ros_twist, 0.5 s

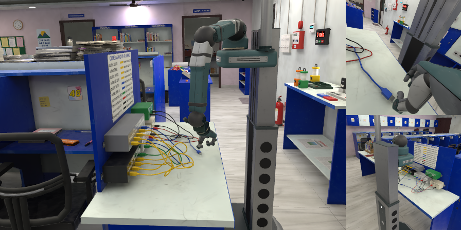R 226 233 36, 21 -30 -93, -82 -58 0, 18, tips 17 24 107, 17 70 108, 7 44 74. Base. Camera 282 1582 546, 7 -97 -24, -100 -7 -3

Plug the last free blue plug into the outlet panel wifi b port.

twist: {linear: {x: 0.055, y: -0.036, z: -0.020}, angular: {x: 0.00, y: 0.00, z: -0.23}}
gripper: {position: 0.012}
thumb: {thumb_x: 0.001, thumb_y: 0.007, thumb_z: -0.002}
index: {index_x: 0.001, index_y: -0.007, index_z: -0.001}
middle: {middle_x: 0.000, middle_y: 0.000, middle_z: 0.000}
cmd_vel: {linear: {x: 0.000, y: 0.000}, angular: {z: 0.000}}
